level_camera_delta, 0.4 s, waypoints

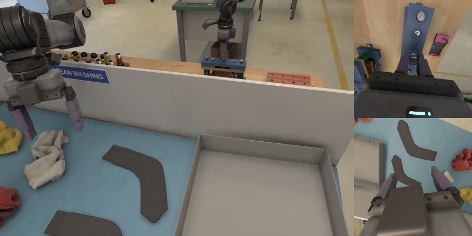R -300 341 376, 4 97 -24, -99 0 -16, 94. L 172 544 1048, 0 100 0, 34 0 94, 24. Base. Camera 727, -6 66 75, 100 9 0

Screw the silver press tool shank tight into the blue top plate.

R500500500 L500502500500500500476 B500500500
